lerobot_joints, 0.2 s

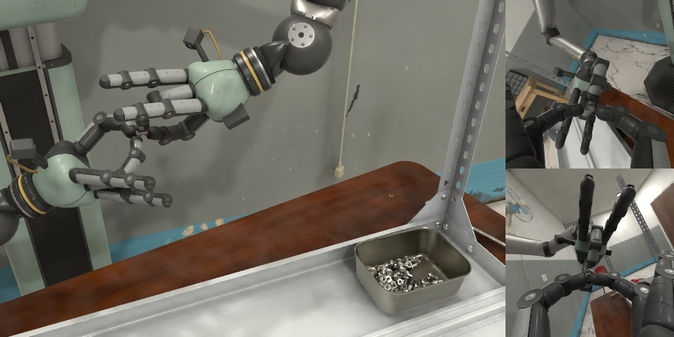R joints 45 37 -109 106 49 28 160, 410 81 985, 27 86 43, 94 -14 -32, 3, tips 0 -12 129, 23 96 135, 0 8 130, -23 96 135. L joints 70 62 -81 113 -46 41 79, 412 85 988, -28 -86 -43, -45 51 -73, 14, tips 0 17 129, 23 -103 129, 0 -15 130, -23 -102 129. Torso joints 725. Camera 990 -105 1313, -72 44 -54, 53 85 0
{"right_j1.pos": 45.4, "right_j2.pos": 36.9, "right_j3.pos": -109.0, "right_j4.pos": 106.0, "right_j5.pos": 49.3, "right_j6.pos": 27.6, "right_j7.pos": 160.3, "right_grip.pos": 2, "right_thumb_x.pos": 0.0, "right_thumb_y.pos": -12.1, "right_thumb_z.pos": 128.6, "right_index_x.pos": 23.0, "right_index_y.pos": 96.0, "right_index_z.pos": 135.0, "right_middle_x.pos": 0.0, "right_middle_y.pos": 8.3, "right_middle_z.pos": 129.6, "right_ring_x.pos": -23.0, "right_ring_y.pos": 96.4, "right_ring_z.pos": 134.6, "left_j1.pos": 69.8, "left_j2.pos": 61.6, "left_j3.pos": -81.2, "left_j4.pos": 112.5, "left_j5.pos": -46.1, "left_j6.pos": 41.5, "left_j7.pos": 79.0, "left_grip.pos": 11, "left_thumb_x.pos": 0.0, "left_thumb_y.pos": 16.7, "left_thumb_z.pos": 128.6, "left_index_x.pos": 23.0, "left_index_y.pos": -102.6, "left_index_z.pos": 129.1, "left_middle_x.pos": 0.0, "left_middle_y.pos": -15.0, "left_middle_z.pos": 130.4, "left_ring_x.pos": -23.0, "left_ring_y.pos": -102.4, "left_ring_z.pos": 129.2, "t1.pos": 725.2}

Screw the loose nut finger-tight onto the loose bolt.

{"right_j1.pos": 45.4, "right_j2.pos": 36.8, "right_j3.pos": -109.0, "right_j4.pos": 106.0, "right_j5.pos": 49.3, "right_j6.pos": 27.6, "right_j7.pos": 160.3, "right_grip.pos": 0, "right_thumb_x.pos": 0.0, "right_thumb_y.pos": -11.5, "right_thumb_z.pos": 127.9, "right_index_x.pos": 23.0, "right_index_y.pos": 96.2, "right_index_z.pos": 135.0, "right_middle_x.pos": 0.0, "right_middle_y.pos": 6.6, "right_middle_z.pos": 129.5, "right_ring_x.pos": -23.0, "right_ring_y.pos": 96.3, "right_ring_z.pos": 134.9, "left_j1.pos": 67.6, "left_j2.pos": 61.4, "left_j3.pos": -78.3, "left_j4.pos": 112.3, "left_j5.pos": -47.7, "left_j6.pos": 41.3, "left_j7.pos": 98.9, "left_grip.pos": 11, "left_thumb_x.pos": 0.0, "left_thumb_y.pos": 17.0, "left_thumb_z.pos": 128.7, "left_index_x.pos": 23.0, "left_index_y.pos": -102.3, "left_index_z.pos": 129.4, "left_middle_x.pos": 0.0, "left_middle_y.pos": -15.1, "left_middle_z.pos": 130.4, "left_ring_x.pos": -23.0, "left_ring_y.pos": -102.2, "left_ring_z.pos": 129.3, "t1.pos": 725.3}
